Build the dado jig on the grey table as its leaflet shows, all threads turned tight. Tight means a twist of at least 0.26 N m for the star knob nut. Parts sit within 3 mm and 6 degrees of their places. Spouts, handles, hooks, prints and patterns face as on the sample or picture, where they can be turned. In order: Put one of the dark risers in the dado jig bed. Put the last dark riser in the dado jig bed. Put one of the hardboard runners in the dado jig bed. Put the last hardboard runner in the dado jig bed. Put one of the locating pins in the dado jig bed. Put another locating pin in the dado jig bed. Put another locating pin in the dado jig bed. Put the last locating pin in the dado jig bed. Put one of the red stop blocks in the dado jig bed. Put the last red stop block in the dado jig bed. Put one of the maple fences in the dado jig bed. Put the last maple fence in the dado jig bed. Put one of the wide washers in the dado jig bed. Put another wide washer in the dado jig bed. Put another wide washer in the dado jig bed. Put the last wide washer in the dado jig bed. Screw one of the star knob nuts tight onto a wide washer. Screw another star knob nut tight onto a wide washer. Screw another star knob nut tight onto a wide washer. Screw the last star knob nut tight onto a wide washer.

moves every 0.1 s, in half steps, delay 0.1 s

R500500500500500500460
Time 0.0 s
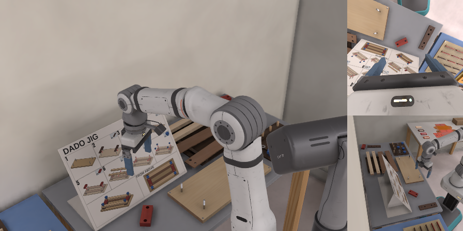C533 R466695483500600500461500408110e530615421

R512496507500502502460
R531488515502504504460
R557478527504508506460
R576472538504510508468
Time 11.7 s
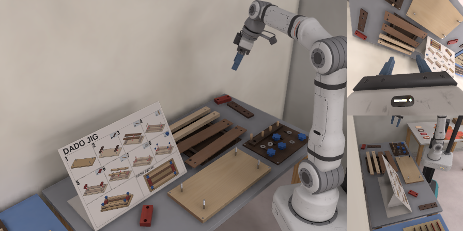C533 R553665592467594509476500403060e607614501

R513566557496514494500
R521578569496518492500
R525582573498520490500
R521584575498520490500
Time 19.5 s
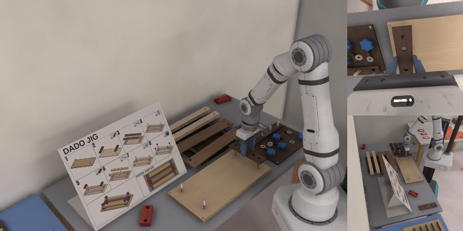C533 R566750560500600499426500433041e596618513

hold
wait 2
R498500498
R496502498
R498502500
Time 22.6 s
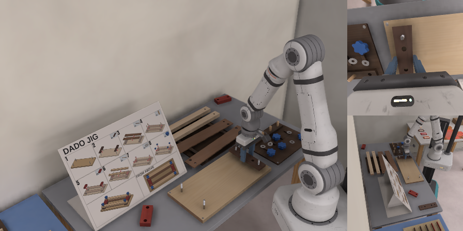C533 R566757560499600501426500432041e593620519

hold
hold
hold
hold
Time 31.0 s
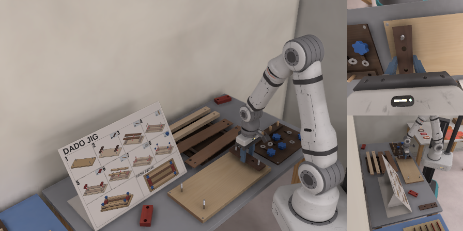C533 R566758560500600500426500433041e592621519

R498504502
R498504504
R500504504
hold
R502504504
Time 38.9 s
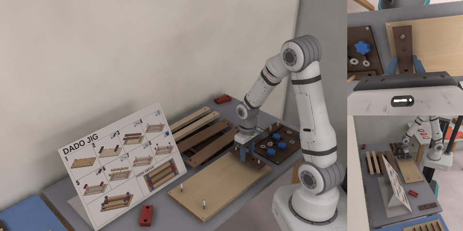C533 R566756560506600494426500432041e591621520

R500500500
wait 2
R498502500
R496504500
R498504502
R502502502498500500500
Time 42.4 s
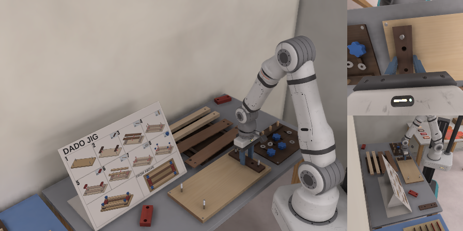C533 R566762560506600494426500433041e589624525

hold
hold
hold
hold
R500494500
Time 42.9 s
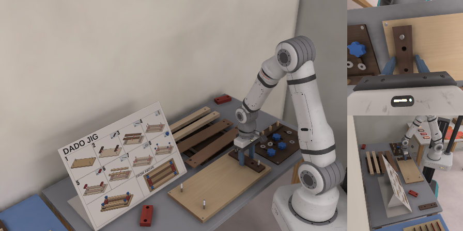C533 R566762560506600494426500433054e589624525

R500478500
R492462494
R469452471
R446454449502500502500
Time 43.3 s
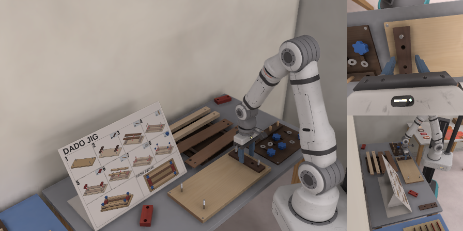C533 R565756559505600494426500433054e590622521

R431470433
R425484428
R421494426
R419498424
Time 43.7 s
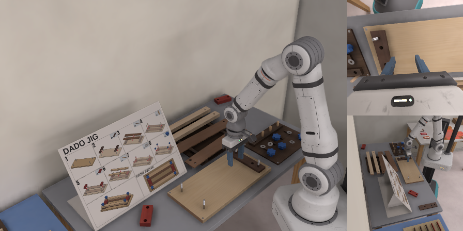C533 R551750546505600495426500432054e590619510

R421500424500500502500
R421502424
R421502424500502502500
R421502424500502502500
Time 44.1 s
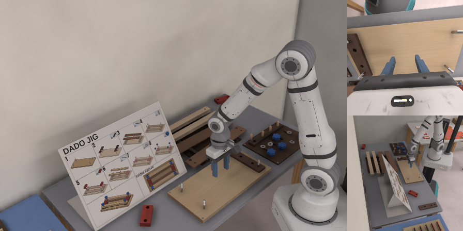C533 R534750530505600496426501432054e583619505

R421500426
R421500426500500502500
R421502424
R421502424500500502500
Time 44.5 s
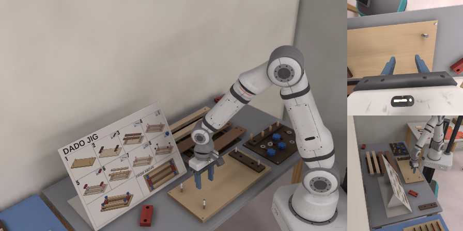C533 R518750514504600497426501433054e575621500

R421502426
R421502426500500502500
R421502424500500502500
R421500424
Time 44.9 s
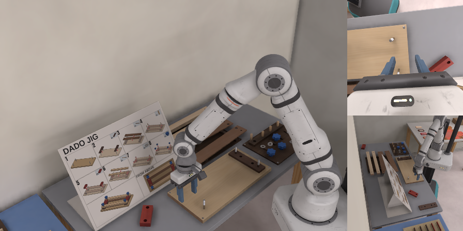C533 R503750500503600498426501433054e565625494

R423500426500500502500
R421500426
R423500426500500502500
R423500426
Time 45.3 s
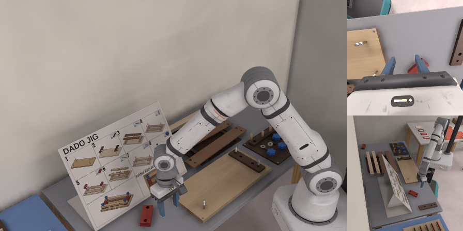C533 R485750482502600498426501433054e555631487

R423500426502500502500
R421502426
R423502426
R423506428500500502500
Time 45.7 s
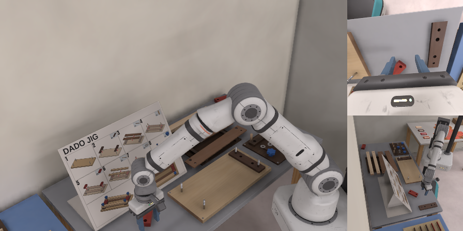C533 R468751467502600500426501433054e545640479

R425512428
R431522435500502502500
R448532452
R469532471500500502500
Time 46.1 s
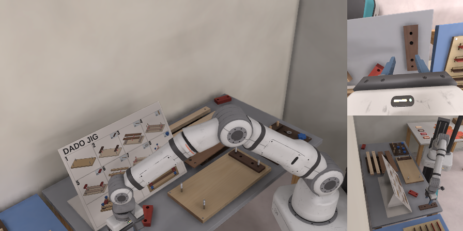C533 R454753454501600500425501434054e535652471

R487520487
hold
hold
hold
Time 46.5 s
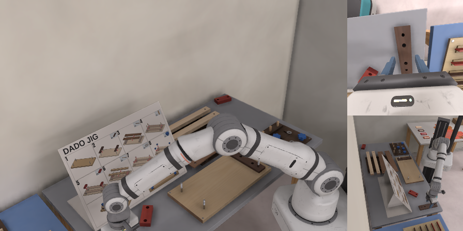C533 R450758450500600500425500434054e531658469

hold
R502518500
R502534500
R502540500
R500532500
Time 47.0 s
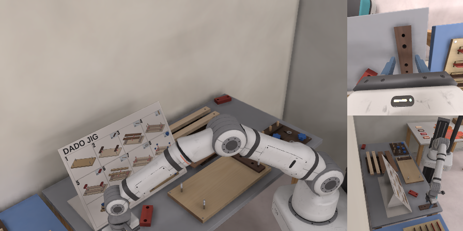C533 R450760450500600500425500434054e530659469

R502518500
hold
hold
hold
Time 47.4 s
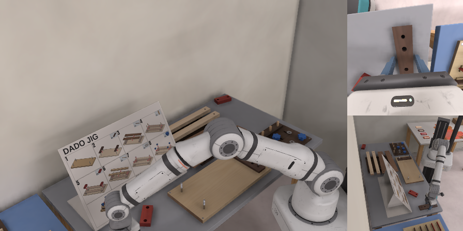C533 R451766450500600500425500434054e529661468

R500498500500500500460
R500498500500500500460
R500500500500500500460
R500500500500500500460
R500500500500500500460
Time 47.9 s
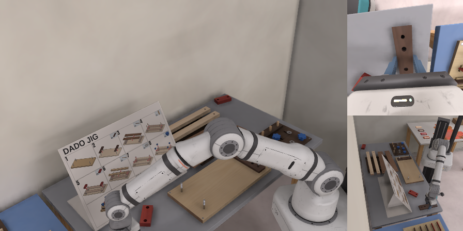C533 R450765450500600500425500434042e529661468

R500500500500500500490
R504490504500500500490
R510472510500500500490
R525458525
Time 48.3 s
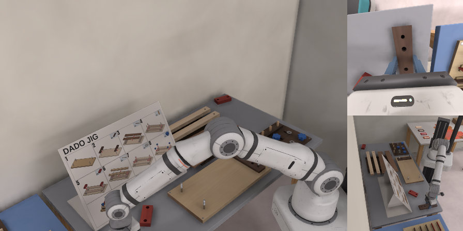C533 R451764450500600500425500433041e529661468

R546454546
R561460563
R569466569
R571474569
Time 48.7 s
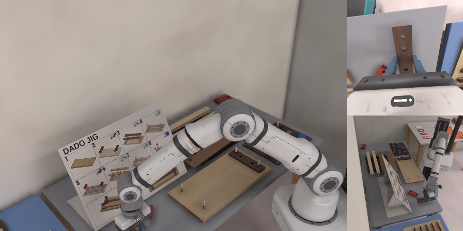C533 R461756460500600500425500434041e537649473

R571478569
R573480571
R573480571
R571480571
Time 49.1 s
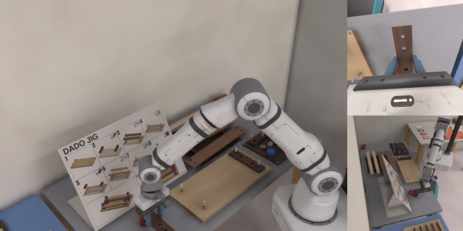C533 R476751475500600500425500433041e548637481

R571480571502498500500
R571482571
R571482571
R571484571500500498500
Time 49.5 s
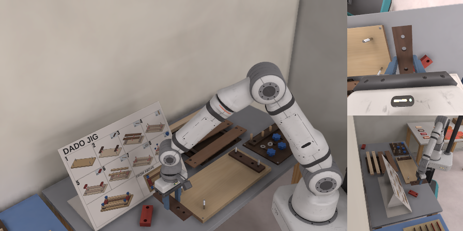C533 R491748491499600500426500433041e559628488

R573488571
R565496563
R550506548
R529510529
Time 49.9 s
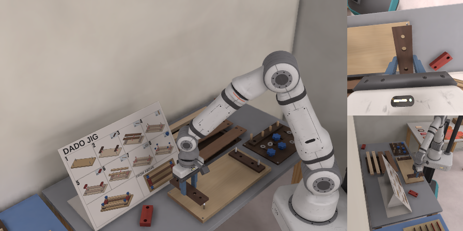C533 R506746505500600500426500433041e570623494

R511506513
hold
R500500500
hold
R500502500
R500506500
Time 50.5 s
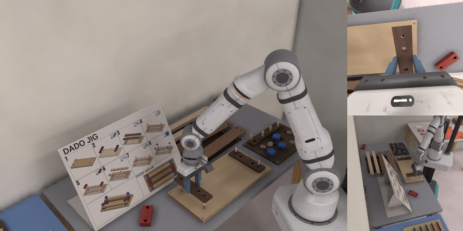C533 R508747507500600500426500433041e572622495

R500510500
R500512500
R500512500
R500512500
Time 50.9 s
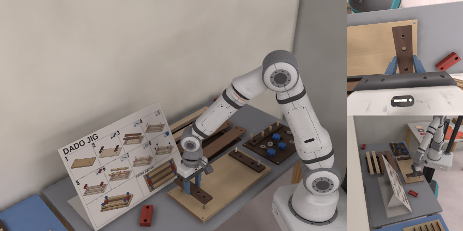C533 R508749507500600500426500433041e570623496

R500510500
R500510500
R502510500
R502512500
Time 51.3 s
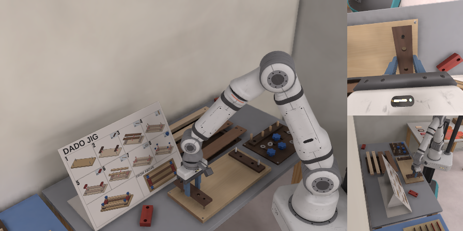C533 R508752507500600500426500433041e568624496

R500512500
R500510500
R500510500
R500510500
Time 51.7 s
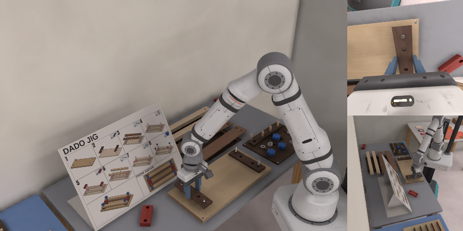C533 R508754507500600500426500433041e567625496

R500512500
R500512500
R500510500
R500496500
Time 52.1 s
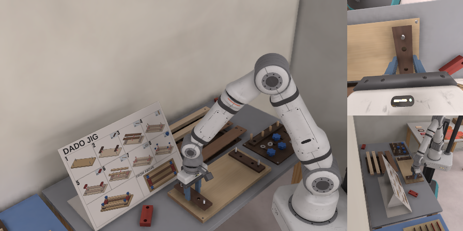C533 R508757507500600500426500433041e565626497

hold
hold
hold
hold
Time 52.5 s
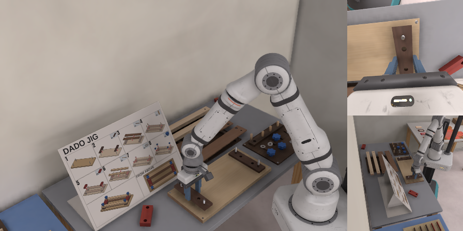C533 R508756507500600500426500433041e565626497

hold
R498500500
R496502500
R500502502
R504500502
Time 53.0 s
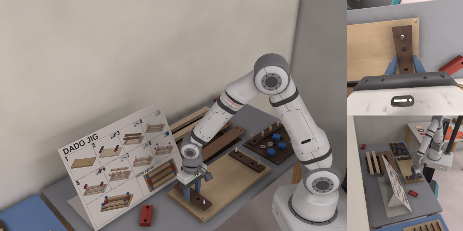C533 R508757507500600500426500433041e565626497

R502500500
R498500496
R500498498
R504498502
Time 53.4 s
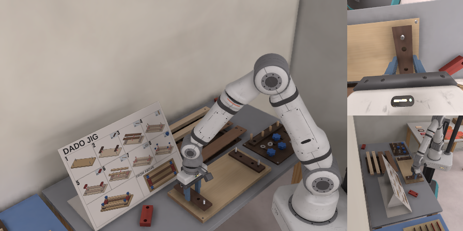C533 R508757507500600500426500433041e565626497

hold
R500500500
hold
hold
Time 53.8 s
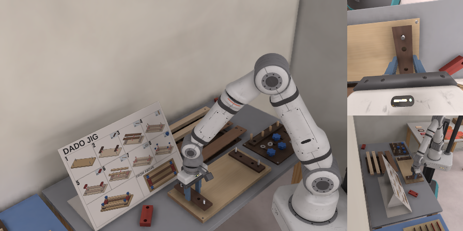C533 R508757507500600500426500433041e565626497

R500502500
R500506500
R500510500
R500512500
R500512500
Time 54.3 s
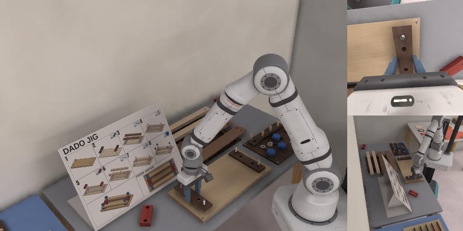C533 R508758507500600500426500433041e564626497

R500510500
R500510500
R500512500
hold
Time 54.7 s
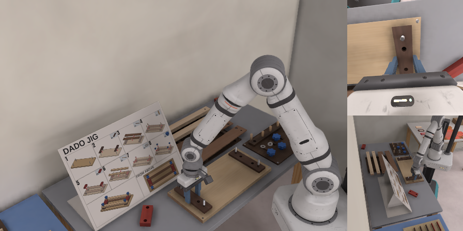C533 R508760507500600500426500433041e562627497

hold
hold
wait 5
R500500500500500500528
hold
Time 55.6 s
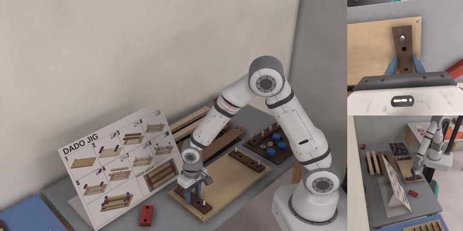C533 R508761507500600500426500433041e561628497

hold
hold
hold
hold
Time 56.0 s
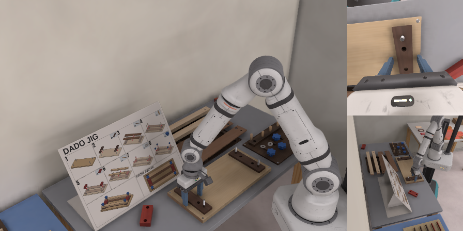C533 R508761507500600500426500433069e561628497

R502490500
R502472502500498500500
R501456514500492500500
R506454544500478500500
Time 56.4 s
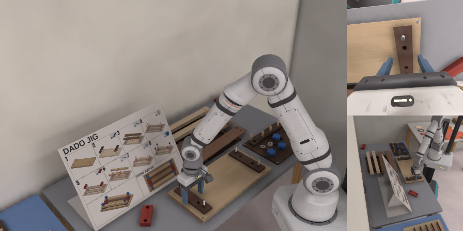C533 R508758507500600500427500432069e563627497

R509462574500466500500
R512476589500462500500
R512486589500460500500
R512492589502460500500
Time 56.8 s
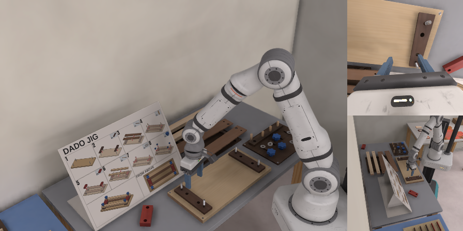C533 R510751523500600499445500416069e569624502

R512496591502462500500
R514498591500462500500
R512500589500460500500
R512500589502460500500
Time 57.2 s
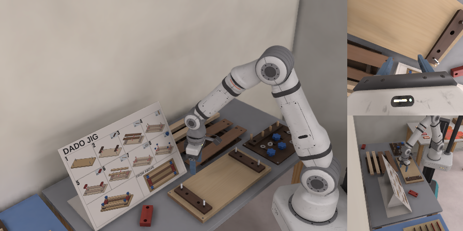C533 R513750542500600499471499404069e570625510

R512498589502460500500
R512498591502462500500
R512498591502462500500
R514498589502460500500
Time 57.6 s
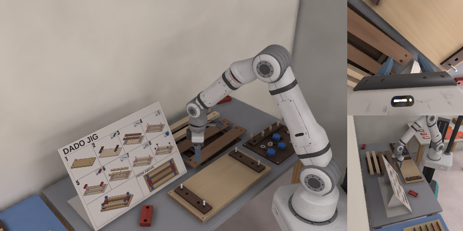C533 R515750558500600500496500400069e570628519

R512498589500460500500
R512498591500462500500
R512500591502462500500
R514500589502460500500
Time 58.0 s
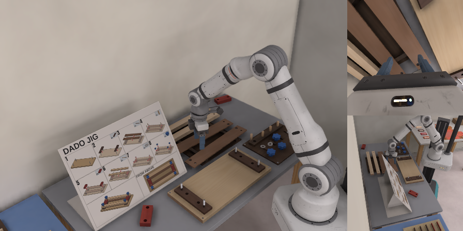C533 R517749577500600499525499403069e570633528

R514502589502460500500
R512508591500462500500
R510514581500464500500
R509522562502470500500
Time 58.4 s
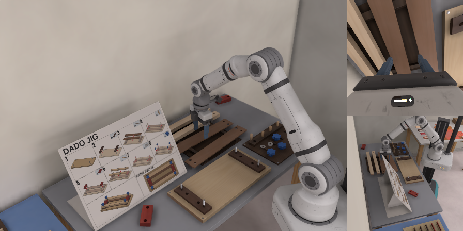C533 R520750599500600499554499416069e569639539

R506522540502480500500
R503514518
R500504506
hold
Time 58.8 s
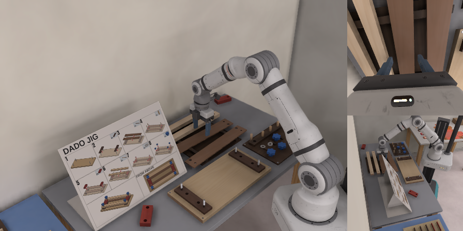C533 R521754606500600500564500423069e568644545

hold
R500520498
R500540498
R500544498500498500500
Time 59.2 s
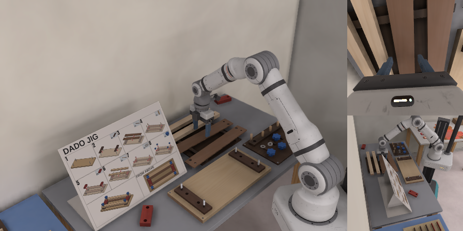C533 R521757606500600500564500423069e568645545

R500534500
R502520500
hold
R500500500
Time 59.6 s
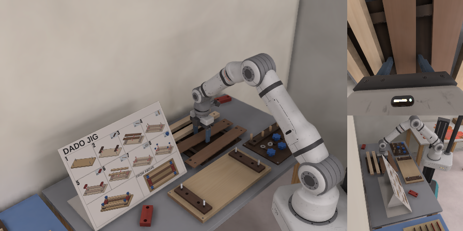C533 R521763606500600500564500424069e566648548

hold
R500498500500500500460
R500498500500500500460
R500500500500500500460
R500500500
R500500500500500500460
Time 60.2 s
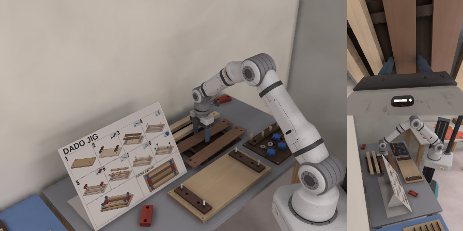C533 R521763606500600500564500424060e566648548

R500500500500500500490
R500496498500500500490
R502478498500500500490
R510458492
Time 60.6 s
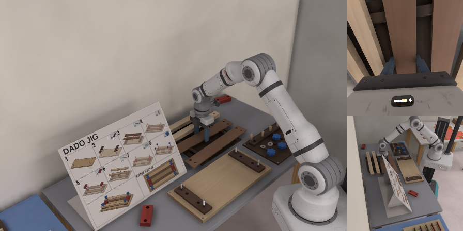C533 R521762606500600500564500424056e566648548

R535448472
R560448449
R571458431500498500500
R570470421
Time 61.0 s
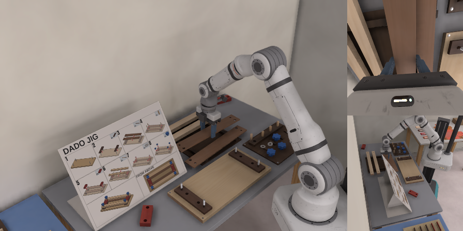C533 R530752598500600500565501424056e573639541

R558480411
R547484404
R529488397500498500500
R509490392
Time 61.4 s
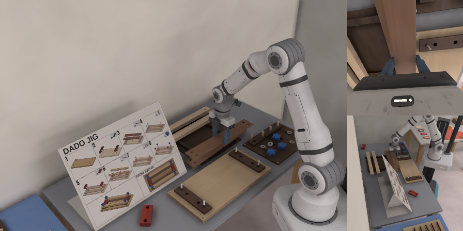C533 R542748579500600501565501424056e582627528

R487492391498498498500
R471494395498498498500
R457498400498498500500
R448502407
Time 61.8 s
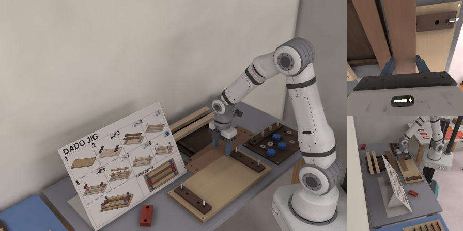C533 R539747559500600501566500425056e585621514

R449510428498498502500
R458516450
R477512475
hold
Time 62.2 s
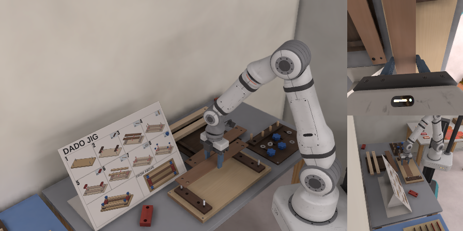C533 R529749543500600500567500426056e581621509

R498498500500500500500
hold
R500500500
hold
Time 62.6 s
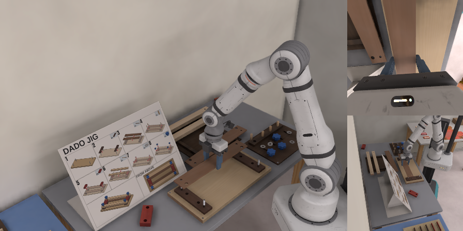C533 R529749542500600500567500426056e580621509

R500504502
R500508500500498500500
R500512500
R500512500
